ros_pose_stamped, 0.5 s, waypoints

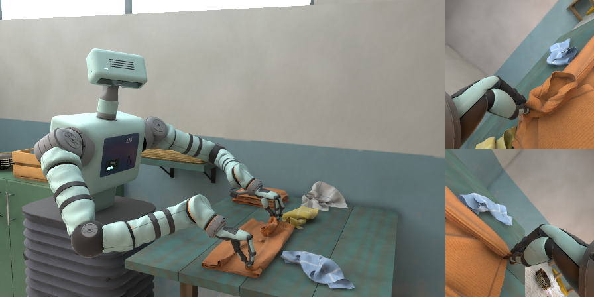R 631 -117 840, 39 0 -92, 92 0 39, 0, tips 12 32 105, 18 42 106, 3 39 105. L 610 214 864, 41 -4 -91, -91 9 -41, 0, tips 12 -31 105, 18 -40 105, 4 -39 105. Base. Camera 985 -1119 1324, -40 90 -16, 91 41 3
right_pose: {position: {x: 0.6310, y: -0.1173, z: 0.8396}, orientation: {x: 0.692, y: 0.694, z: 0.142, w: 0.141}}
right_gripper: {position: 0.0000}
right_thumb: {thumb_x: 0.0124, thumb_y: 0.0318, thumb_z: 0.1053}
right_index: {index_x: 0.0180, index_y: 0.0422, index_z: 0.1055}
right_middle: {middle_x: 0.0030, middle_y: 0.0385, middle_z: 0.1045}
left_pose: {position: {x: 0.6103, y: 0.2143, z: 0.8638}, orientation: {x: -0.654, y: 0.726, z: -0.156, w: 0.142}}
left_gripper: {position: 0.0000}
left_thumb: {thumb_x: 0.0123, thumb_y: -0.0308, thumb_z: 0.1047}
left_index: {index_x: 0.0181, index_y: -0.0402, index_z: 0.1049}
left_middle: {middle_x: 0.0036, middle_y: -0.0394, middle_z: 0.1052}
base: {forward: 0.0000, left: 0.0000, turn_left: 0.000}

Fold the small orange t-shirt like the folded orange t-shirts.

right_pose: {position: {x: 0.6280, y: -0.1166, z: 0.8349}, orientation: {x: 0.690, y: 0.691, z: 0.152, w: 0.152}}
right_thumb: {thumb_x: 0.0191, thumb_y: 0.0728, thumb_z: 0.0796}
right_index: {index_x: 0.0145, index_y: 0.0149, index_z: 0.0894}
right_middle: {middle_x: 0.0052, middle_y: 0.0268, middle_z: 0.0966}
left_pose: {position: {x: 0.6040, y: 0.2144, z: 0.8535}, orientation: {x: -0.640, y: 0.735, z: -0.171, w: 0.144}}
left_thumb: {thumb_x: 0.0186, thumb_y: -0.0703, thumb_z: 0.0808}
left_index: {index_x: 0.0145, index_y: -0.0152, index_z: 0.0892}
left_middle: {middle_x: 0.0047, middle_y: -0.0260, middle_z: 0.0965}
base: {forward: 0.0000, left: 0.0002, turn_left: 0.000}
